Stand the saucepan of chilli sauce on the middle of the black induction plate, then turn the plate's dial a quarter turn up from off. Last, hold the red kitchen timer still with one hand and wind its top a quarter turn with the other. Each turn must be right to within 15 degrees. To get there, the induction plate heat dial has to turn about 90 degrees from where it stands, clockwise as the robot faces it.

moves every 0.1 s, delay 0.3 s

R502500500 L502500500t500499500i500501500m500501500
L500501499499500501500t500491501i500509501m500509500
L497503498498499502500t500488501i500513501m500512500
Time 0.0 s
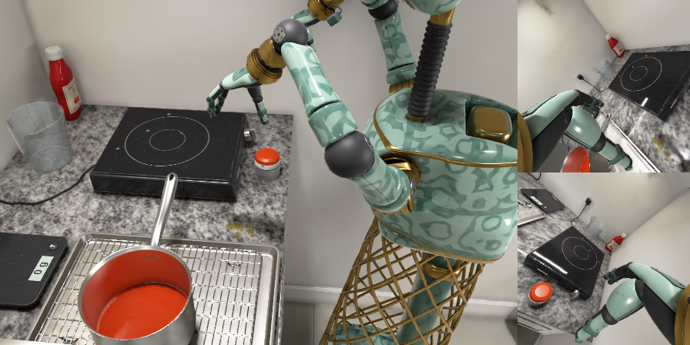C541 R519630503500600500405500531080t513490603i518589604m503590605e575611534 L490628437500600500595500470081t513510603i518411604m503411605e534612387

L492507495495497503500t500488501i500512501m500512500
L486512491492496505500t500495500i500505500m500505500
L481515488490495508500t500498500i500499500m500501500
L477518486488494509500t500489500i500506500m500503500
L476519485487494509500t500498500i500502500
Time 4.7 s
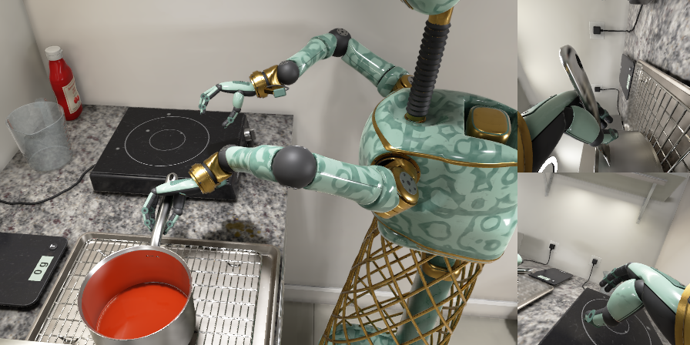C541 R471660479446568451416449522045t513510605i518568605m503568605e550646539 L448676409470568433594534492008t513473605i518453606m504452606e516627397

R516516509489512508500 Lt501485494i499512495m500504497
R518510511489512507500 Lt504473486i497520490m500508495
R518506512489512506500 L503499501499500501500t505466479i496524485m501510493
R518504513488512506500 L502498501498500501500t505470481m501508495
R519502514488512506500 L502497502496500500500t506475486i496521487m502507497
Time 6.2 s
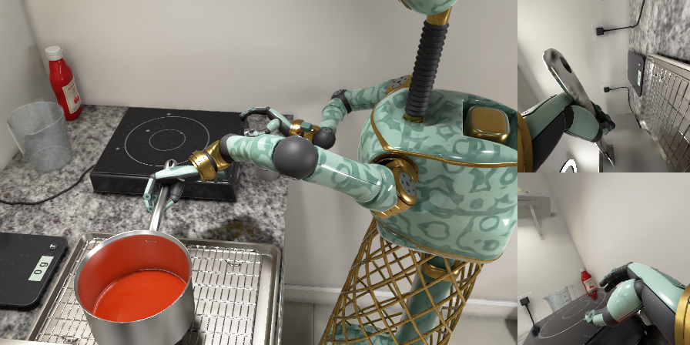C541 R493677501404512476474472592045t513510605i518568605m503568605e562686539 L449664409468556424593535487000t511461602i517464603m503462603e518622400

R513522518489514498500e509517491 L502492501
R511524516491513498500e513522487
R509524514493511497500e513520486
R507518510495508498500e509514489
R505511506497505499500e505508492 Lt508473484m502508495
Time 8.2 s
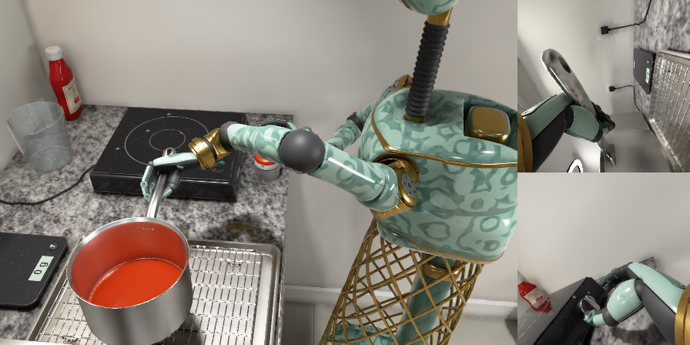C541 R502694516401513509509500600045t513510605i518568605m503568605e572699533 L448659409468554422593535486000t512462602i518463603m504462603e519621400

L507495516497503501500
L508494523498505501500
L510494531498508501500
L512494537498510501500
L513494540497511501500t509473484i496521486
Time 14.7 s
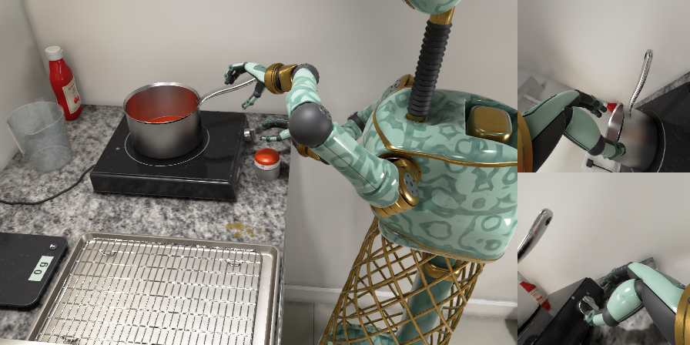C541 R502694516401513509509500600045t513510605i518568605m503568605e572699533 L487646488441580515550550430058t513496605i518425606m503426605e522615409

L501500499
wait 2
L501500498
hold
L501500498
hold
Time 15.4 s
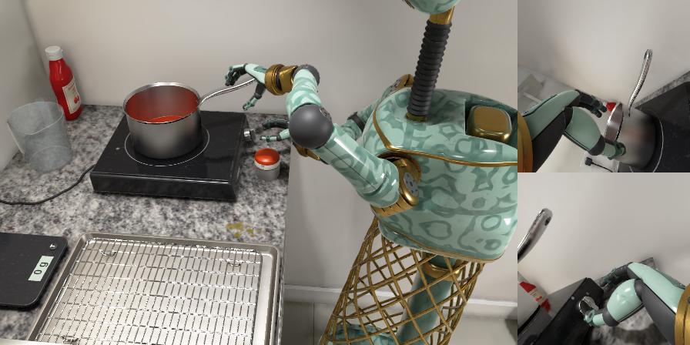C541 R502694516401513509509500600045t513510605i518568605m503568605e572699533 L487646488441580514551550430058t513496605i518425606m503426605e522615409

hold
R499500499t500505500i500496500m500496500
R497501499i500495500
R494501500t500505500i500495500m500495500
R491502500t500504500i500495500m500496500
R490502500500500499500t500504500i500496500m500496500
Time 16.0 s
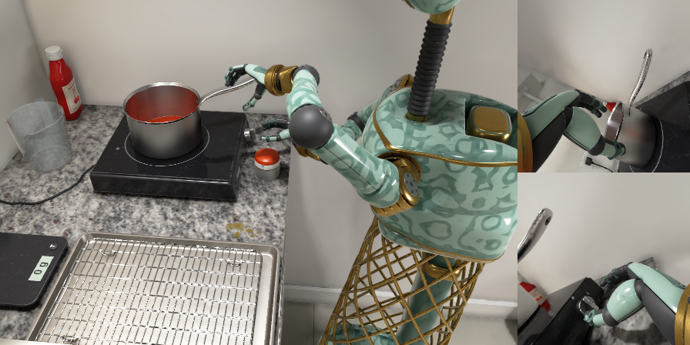C541 R502694516401513509509500600041t513512605i518567605m504566605e571699532 L487646487441580514551550430058t513496605i518425606m503426605e522615408

R491502500t499504500i500496500m500496500
R493502499t499504500i500496500m500496500
R496501499t500504500i500496500m500496500
Rt500505500i500496500m500496500
Rt500505500i500496500m500496500
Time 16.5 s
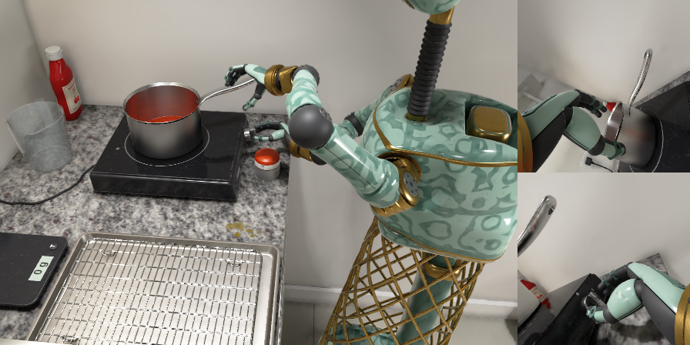C541 R496695517401514509510500600029t513518605i518560605m504560605e569698531 L487646487441580514551550430058t513496605i518425606m503426605e522615408

Rt500505500i500496500m500496500
Rt500504500i500496500m500496500
Rt500505500i500496500m500496500
Rt500505500i500496500m500496500
Rt500505500i500495500m500496500
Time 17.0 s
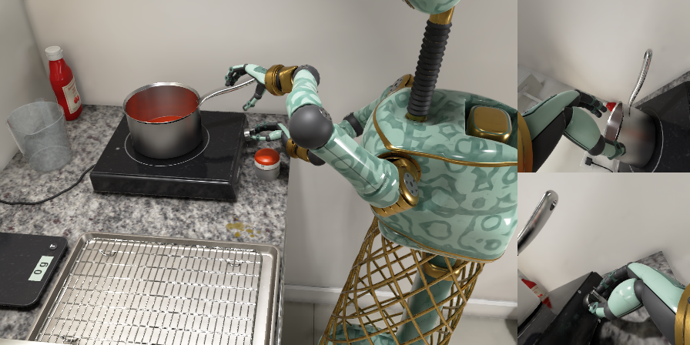C541 R495695517401514509509500600016t513525605i518553605m504554605e568698531 L487646487441580514551550430058t513496605i518425606m503426605e522615408

Rt500505500i500495500m500496500
Rt500506498i500496499m500499500
Rt502520491i499488494m500495497
R500499499497501501500t504532482i499480489m500490494
R501499499493502501500t505535479i498477488m501488494
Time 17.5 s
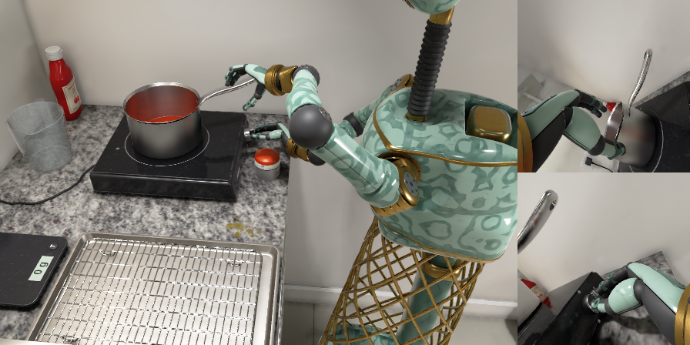C541 R496695517401514509509500600006t513530605i518549606m504549606e568698531 L487646487441580514551550430058t513496605i518425606m503426605e522615408

R502500499486503501500i499477488m501488494
R502500499480504502500
R501499499475506503500i498478488
R501500498472507503500e497507486
R501500498471506503500
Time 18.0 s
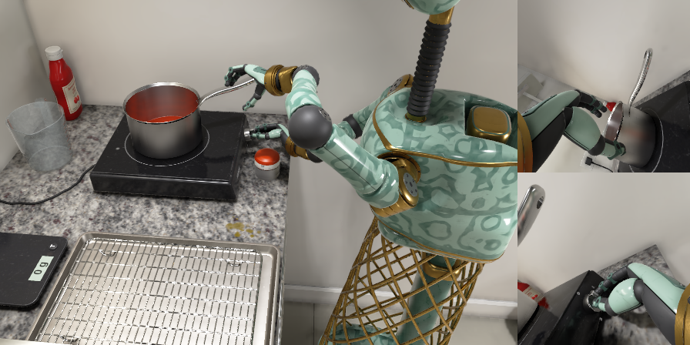C541 R495695517402514511514520597003t511532604i518547605m504550605e567699529 L487646487441580514551550430058t513496605i518425606m503426605e522615408

R501501498471506503500t511534479i498481489m499484492
R501501497471507503500
R501501496471507503500
R501500496471506504500m504486493
R501500497471506504500e496499499
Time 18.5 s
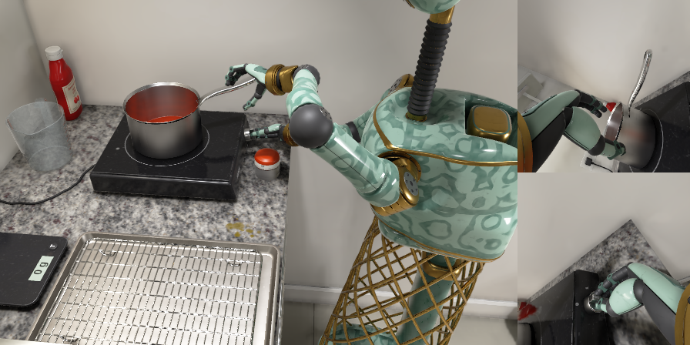C541 R495695517403517516523569569003t510532604i518546604m500550605e566702522 L487646488441580514551550430058t513496605i518425606m503426605e522615408

R501499497471507503500i498477488m503488494e495492512
R501498498471507503500e496486523
R501498498474506503500e500484528
R501499497478505503500e502485525
R501499496484504502500t509533480i498478488m502485492e503489518
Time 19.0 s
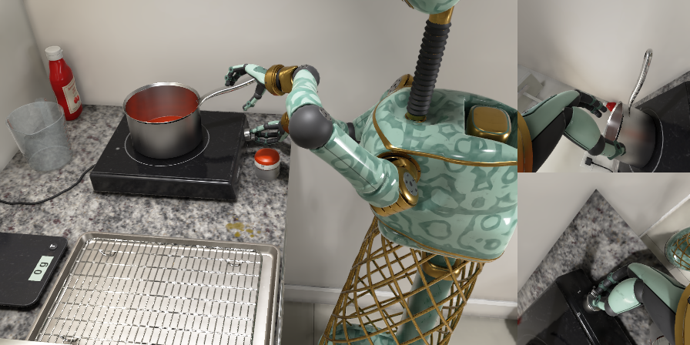C541 R495695517404521518524595518003t513533604i518548605m503550605e564699525 L487646487441580514551550430058t513496605i518425606m503426605e522615408

R501499496490502501500e503493511
R501499496495501501500e502497505
hold
hold
hold
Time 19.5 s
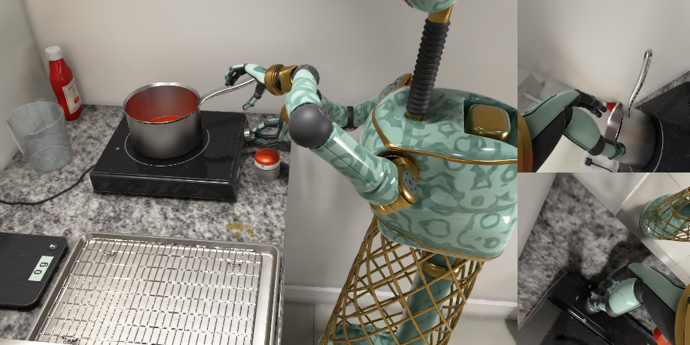C541 R495696517404524518522597490003t510533604i518546605m507551605e565694533 L487646487441580514551550430058t513496605i518425606m503426605e522615408

R501499497499501501500t511533480i498480489m497483492
R501499496497502501500e500498502
R501498496493504501500e499496504
R501498496490506501500t509534479i498478488m503487494e499496505
R501497497488508501500i498477487m503490495e500495505
R501497497488508501500e500494505
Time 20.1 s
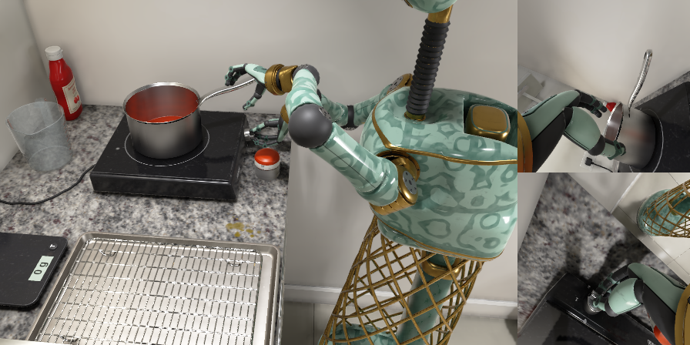C541 R495696517405525520522596483003t515532604i518548605m501547604e565694534 L487646488441580514551550430058t513496605i518425606m503426605e522615408

R501498497488507501500t504533480i498476487e500494506
R501498498489507500500
R501497498492506500500e499496503
R501498498495504500500
Rt502533480
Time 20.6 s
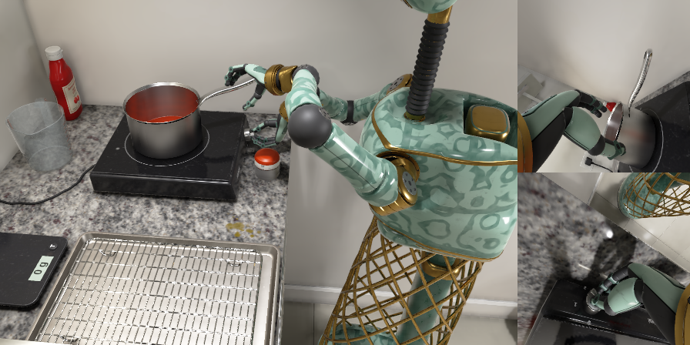C541 R495696517409530527518590459002t517533604i518549605m502547604e565692536 L487646488441580514551550430058t513496605i518425606m503426605e522615408

hold
hold
R502498498502500500500e498496503
R502498498505499500500e497492505
R502498498510498500500e494489505
R502498498514497499500t501533480i498475486e492487505
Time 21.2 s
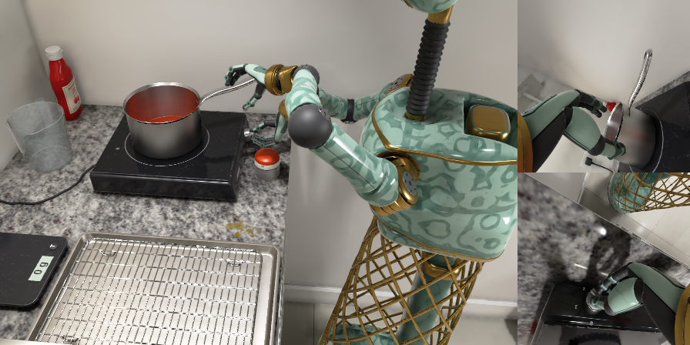C541 R495696517409532528517588455002t517533604i518549605m502546603e565690538 L487646487441580514551550430058t513496605i518425606m503426605e522615408

R502498498516497499500e491486505
R502499498517497499500t499532481i498474486e490486504
R502499498517497498500e489486502
R502499498516496498500e490486501
R502499498516496499500
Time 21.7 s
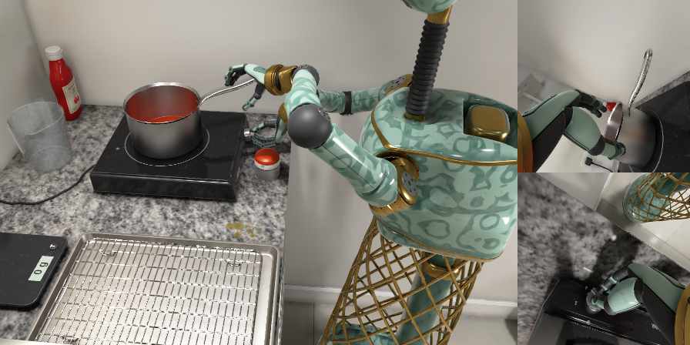C541 R495696516408526530520595477002t517534604i517550605m502546603e562684541 L487646487441580514551550430058t513496605i518425606m503426605e522615408

R502499498515497499500e492492498
R502498498511498499500
R502498498507499499500t498532480m502492496
hold
hold
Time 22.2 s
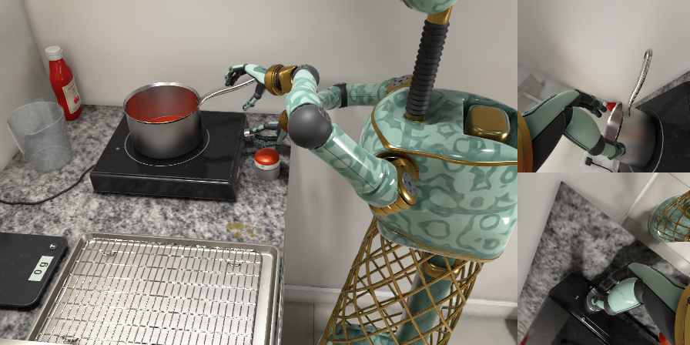C541 R495696516407520531523597507002t516533604i518550605m502546603e558678541 L487646487441580514551550430058t513496605i518425606m503426605e522615408

hold
Rt498531481i498473485
hold
hold
hold
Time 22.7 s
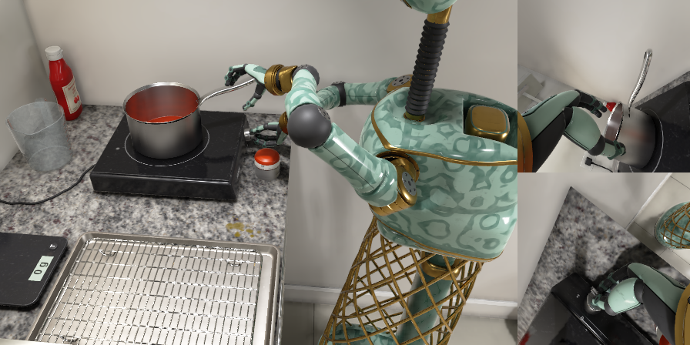C541 R495696517407519531524597511002t515533604i518550605m503547604e557678540 L487646487441580514551550430058t513496605i518425606m503426605e522615408

hold
R504498498501501501500t499523488i499480491m501493497
R508497497502503501500t499507497i500494498m500498499
R515494495504505499500t500499500i501501500m500501500e493496496
R520490492505505497500t501498500i501502500m500501500e488488496
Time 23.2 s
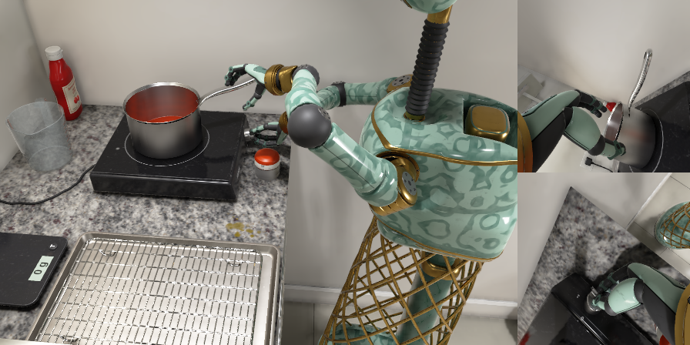C541 R496695517407519531523597511003t514533604i517550605m503548604e557678540 L486647487441580514551550430058t513496605i518425606m503426605e522615408

R517486490508502494500t501496500i500503499m500502499e481470496
R509486492511499490500t500492501i500503500m500504500e479457496
R502488495510499489500t499494501m500503501e482458492
R500490496508499490500e487465491
R501493496506498493500t499498500m500501501e492479492
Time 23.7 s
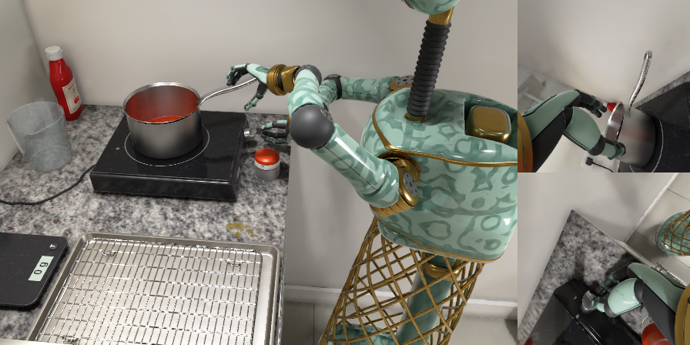C541 R503690513410522538532592523010t515530604i517553605m503551604e550666538 L488646487441579514551550430058t513496605i518425606m503426605e522615408

R503495497504499496500t499499500e495488494
R504497499502500498500t499499500
R503498499
hold
hold
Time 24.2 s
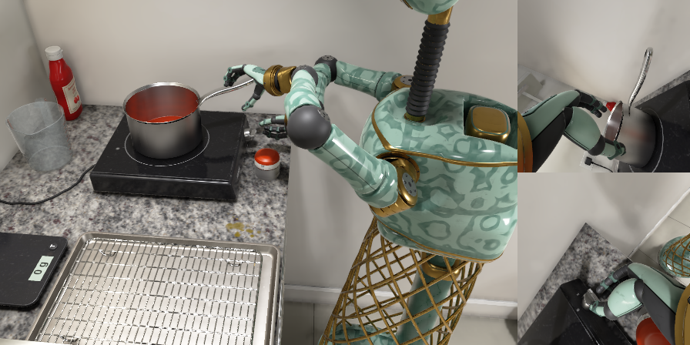C541 R503687512412528539542585532015t513525604i518554605m503553605e546655535 L486647487441580514551550430058t513496605i518425606m503426605e522615408

hold
hold
R501500499
R501500498
R501500498
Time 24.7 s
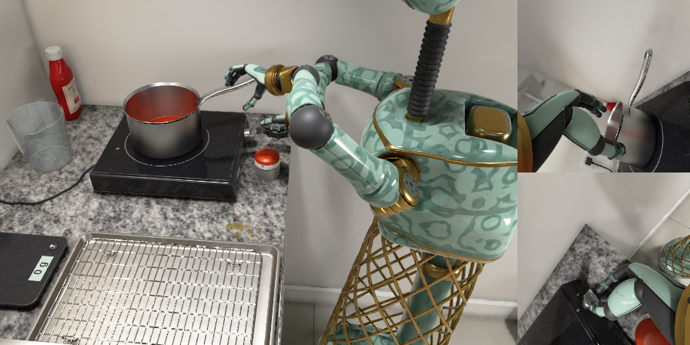C541 R503686512412528539542585532015t513525604i518554605m503553605e546655535 L487646487441580514551550430058t513496605i518425606m503426605e522615408

hold
R501500499
hold
R501500499501499499500t500492500i500508500m500508500 L501500498501500499500t500508500i500493500m500492500
R502500499502497499500t500484500i500516500m500516500 L501499495503500498500t500512500i500491500m500488500
R503500499504495498500t500477500i500523500m500522500e501492501 L500498490505499497500i500491500
R505501499508493496500t500476500i500525500m500525500e500487500 L500498485508499495500i500495500
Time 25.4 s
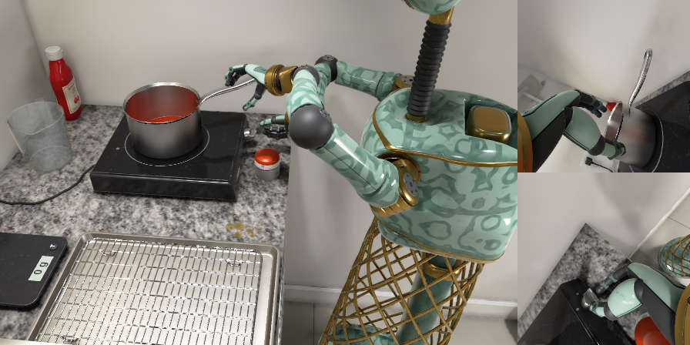C541 R503687512412528539542585533016t513525604i518554605m503554605e545655535 L487646487442580515551550430058t513496605i518425606m503425605e522615408

R506501498511491495500t500481500m500519500e499484498 L500499482510500493500
R506501497512489494500e499481496 L501503482512501490500
R505501497512488494500e499479493 L504507485513501489500
R505501498512488494500e500478494 L506510490513501489500
R505500498512488493500e500478491 L508514495513501489500
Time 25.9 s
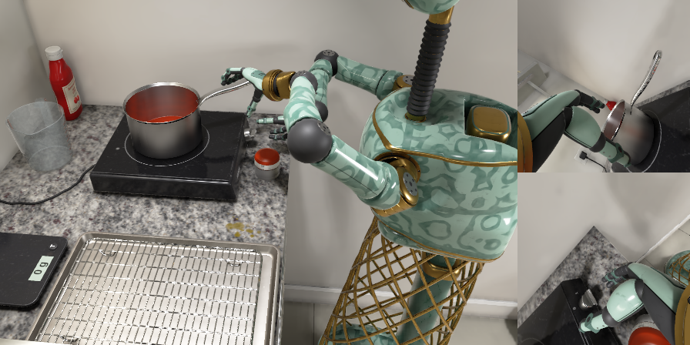C541 R504687511410529531542576549078t513494605i518586605m503585606e545648533 L487646481450582526556554438080t513507604i518414605m503414605e521620397

R505500498511488493500e500478488 L509517498512501488500
R504499498511488493500e501477488 L510520501512501488500
R504499498511488493500e502479487 L511521503512501488500
R503498497511488493500e502485490 L511522503512502488500
R502497496511488492500 L511523504512502488500
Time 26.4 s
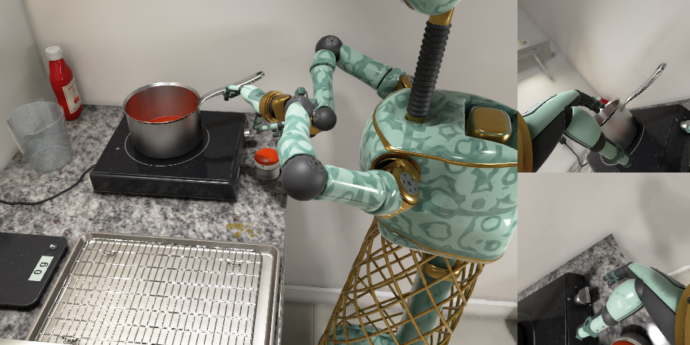C541 R506688509408535517535557574080t513493604i518586605m503587605e545635528 L490653477469582548567555450081t513507604i518415606m503414605e517630388

R501497496511488492500 L512524505511501487500
R501496496511487492500 L512524505511501487500
R500495496511487493500 L512524505511501487500
R500495496510487493500 L511524504511500487500
R499495495510487492500 L510524502510499487500
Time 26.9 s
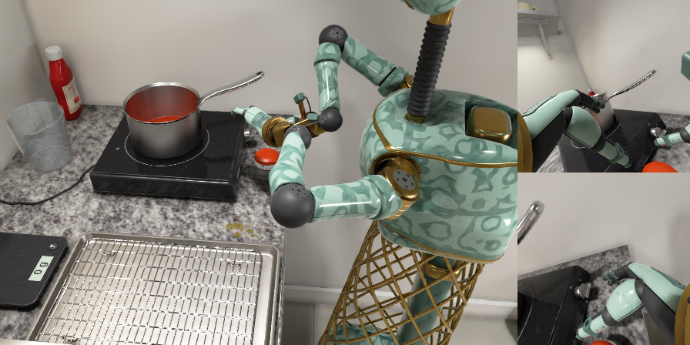C541 R507687507411546504522534591080t513493604i518586605m503587605e547628524 L496666480489573567579548461081t513507604i518415606m503414605e513643386

R498494494510487492500 L510523501510499487500
R498494494509487492500 L509522500510498487500e502530496
R498494494509487492500 L507521498510497486500e505530495
R498493495509487492500 L505519495510496486500
R497493495509486492500 L504518493509495487500
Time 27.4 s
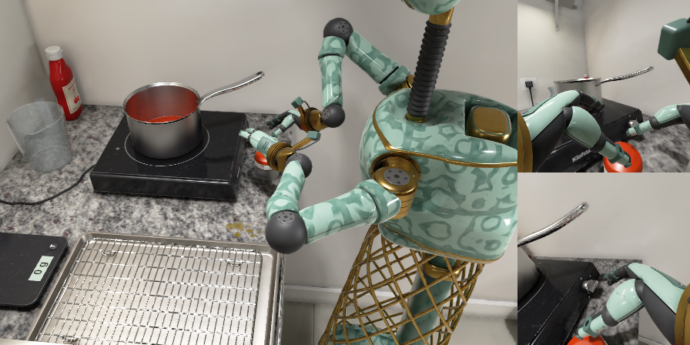C541 R505684503420560493500513599080t513493604i518586605m503587605e550623523 L502679482505558581589534471081t513507604i518415606m503414605e513659385

R497494494508486492500 L503517492509494487500
R497494494508486493500 L501516490509493488500
R497494494508486493500 L500516490508492489500
R497495494508486493500 L500515493507492490500
R497495494508485493500 L501513496505493492500
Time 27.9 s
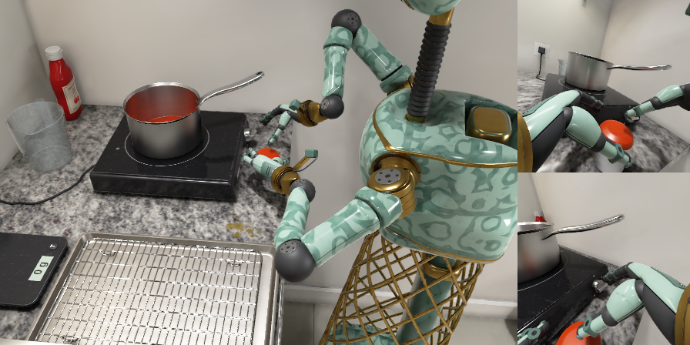C541 R504681499434573485475498597080t513493604i518586605m503587605e554619524 L504689478509539592598514484081t513507604i518415606m503414605e518672380

R498495495508485493500 L502510498503496495500
R498496495508485493500 L502506500502498498500
R498497494508485493500 L501503501501499499500
R499498494508485493500
R499499494508485493500
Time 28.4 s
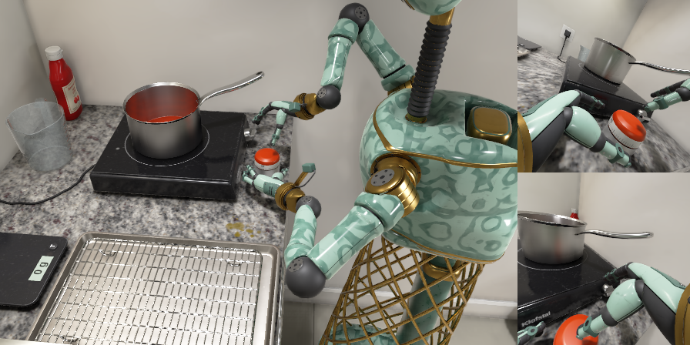C541 R502678496450584481448488585080t513493604i518586605m503587605e558616525 L503695475503528596600500497081t513507604i518415606m503414605e522678379

R499499494508485494500
R500500494508485494500
R501501495508485493500
R502502495508485493500
R502503495507485494500
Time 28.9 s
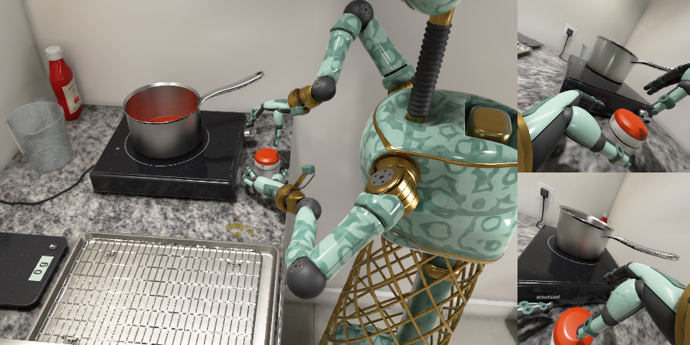C541 R501678492467593483424485564080t513493604i518586605m503587605e560614526 L503696475503527596600499497081t513507604i518415606m503414605e522678379

R502504495507485493500e496504502
R502505495507485492500e495504502
R503506495507485493500e495504500
R503506496507486493500
R504506496506487493500
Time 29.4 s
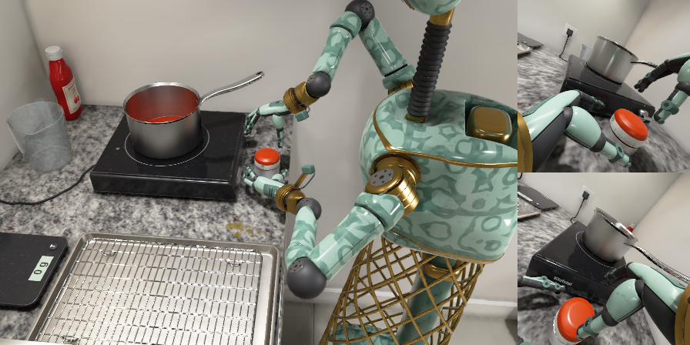C541 R501680489484598490408489537080t513493604i518586605m503587605e559615526 L503696475503527596600499497081t513507604i518415606m503414605e522677379

R504505497504489494500 L502499500
R503504499503492495500
R502502500502496497500
R502501500
hold
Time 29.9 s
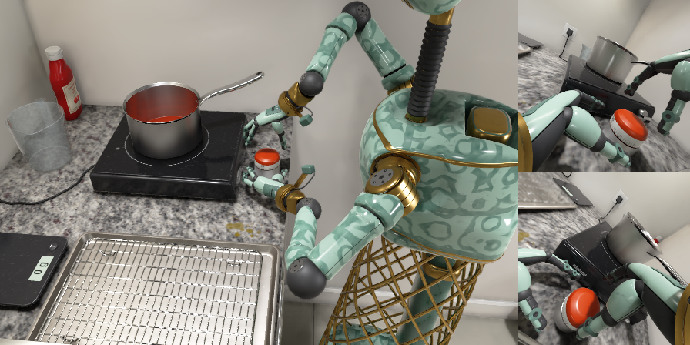C541 R503683487498600499401499512080t513493604i518586605m503587605e558616526 L503696475503527596600499497081t513507604i518415606m503414605e522677379

hold
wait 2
R502500502 L502500502
L502500503
hold
R502500501
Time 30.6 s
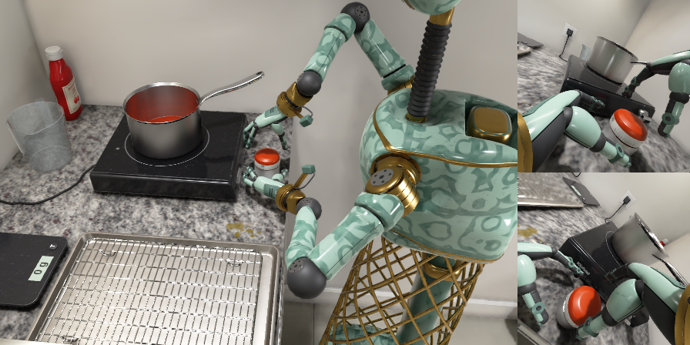C541 R503683487500600501401500510080t513493604i518586605m503587605e558616525 L503695475503527596600499497081t513507604i518415606m503414605e522678379

L501500500
Rt500504501i500498500m500497500 Lt500496500i500501500m500503500
R502502501i500497500m500495500 L502501502i500503500m500504500
R502504501t500503501m501500500 L502503506t500497500i500502500
R502508500t500510501i500496501m500498500 L501505511i500499499
R502513500499499500500t500501500i500499500 L501507515i500497498
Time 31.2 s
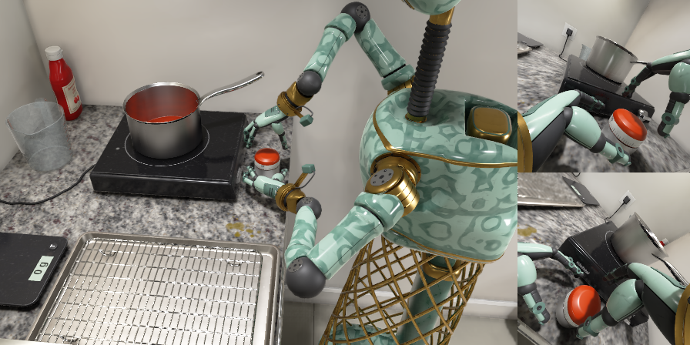C541 R503684487500600501401500510076t513495605i518584606m503584605e558616526 L503696476503527596600499497074t513504604i518418606m503416605e521678380

R502515500t500506501i500495501m500497500 L502509517500500501500i500497498
R503514500t500496499i500501499m500499500 L502509517t500498500i500493498m500501500
R503510500 L502506513t500493501i500496499m500502500
R502506500 L502504507t500501500i501496498m501500500
R502503500i500501500 L502502503t500502500i500498499m500499500e501504503
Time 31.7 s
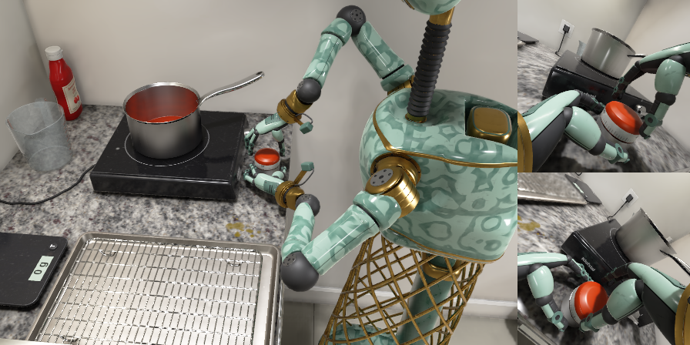C541 R504690487500600500400500509067t513501606i518580606m503582605e555619525 L503700484503527596600500497071t513503604i517420607m503418605e519683388

Li500498499m500499500
hold
hold
Li500496498
Rt500505500i500495500m500495500 Lt500495500i500497498m500505500
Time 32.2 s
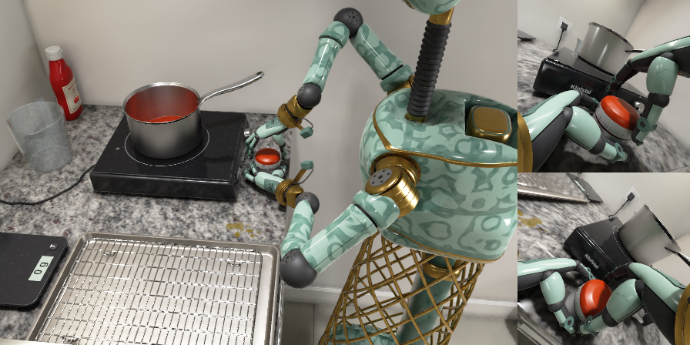C541 R504692487500600500400500509073t513497605i518582605m503582605e554619525 L503701486503527596600500497071t513503605i517420607m503418605e519685390

hold
Ri500496500m500495500 Lm500505500
Rt500504500i500496500m500495500 Lt500501500i501493498m500505500
Rt500499500i501500500m500495500 Lm500505500
Rt500505500i500497500m500499500 Lt500494500i500497499m500501500
Rt500522499i500488500m500495499 Lt501477500i500509502m500505500
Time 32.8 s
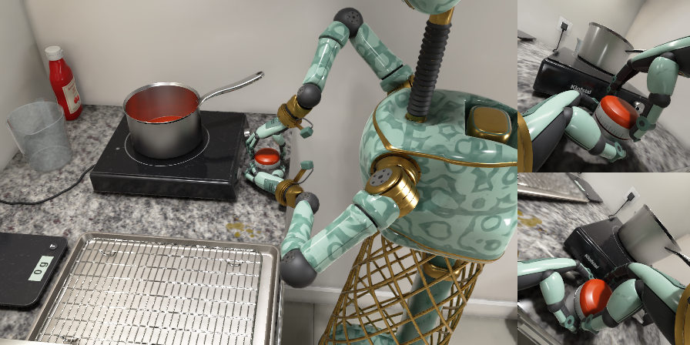C541 R504692487500600500400500509063t513501605i518577605m503577605e554619525 L503701486503527596600500497066t513500604i517420607m503423605e519684390

Rt502537495i499478499m500490499 Lt502462495i499520502m500510499
Rt503541492i499473497m500486498 Lt503459492i499522501m500515498
Rt503539492 Lm500516497
Rt503540491i499471496m501483498 Lm500518497
Lt503461491i500519500
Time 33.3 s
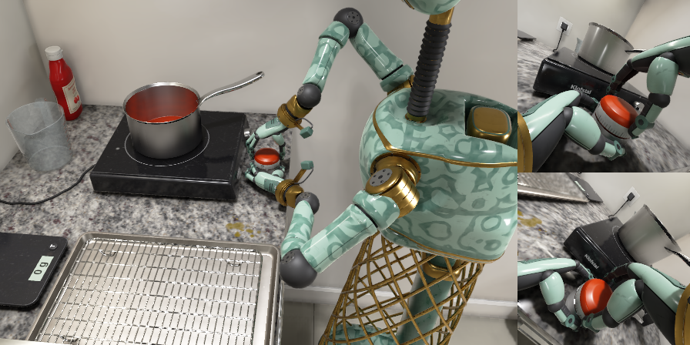C541 R504692487500600500400500509059t513504605i518576605m503576605e554619525 L503701486503527596600500497060t513496605i517423607m503423605e519684390

R502500500500502501500
R502501500500504501500
R502501501500508500500
R502500501500515500500
R501501500500520500500t506540490m500483497
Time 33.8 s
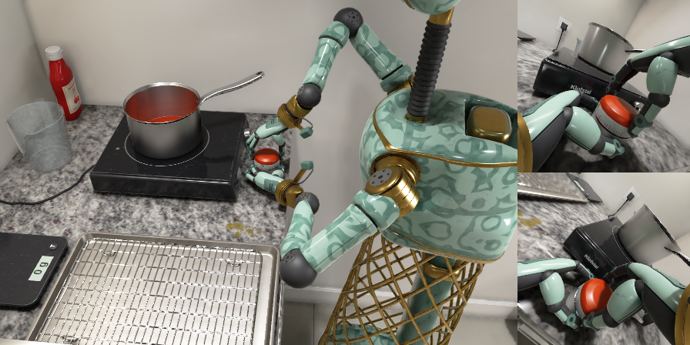C541 R504692487500600500401500511058t512505605i519576605m503576606e554619525 L503701486503527596600500497059t513496605i517424607m503424605e519684390

R501501500500524500500
R502500500500526500500
R502500500500526500500
R502501501500526500500
R502501501500527500500
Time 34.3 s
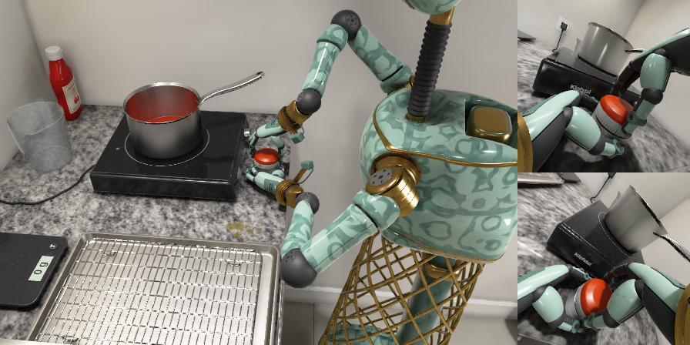C541 R504692487500600500410500544058t512505605i520576605m504576605e550618516 L504701486503527596600500497060t513496605i517424607m503424605e519684390

R502500501500527500500
R502500501500526500500
R502500501500526500500
R502500501500526501500
R502501500500526501500
